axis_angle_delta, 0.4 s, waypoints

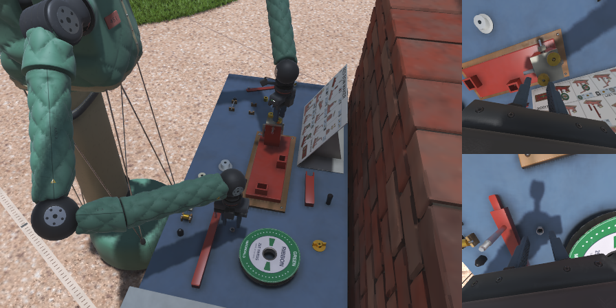R 639 -380 50, 0 -2 -100, 100 0 0, 39. L 735 63 194, -5 0 -100, 51 86 -3, 31. Base. Camera 801 -1125 1131, -15 70 -70, 98 22 0

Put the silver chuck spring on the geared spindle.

right position: -7.2 -0.1 4.8; rotation: -1.00 0.00 -0.02 11.9
left position: -0.4 -9.2 0.0; rotation: 0.04 0.61 0.79 17.1
